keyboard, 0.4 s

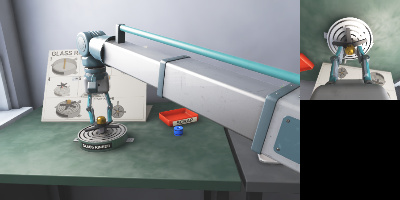R -171 281 765, -1 100 0, -99 -1 -12, 40. Base. Camera 362, -2 29 96, 100 6 0

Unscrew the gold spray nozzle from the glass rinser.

> e48
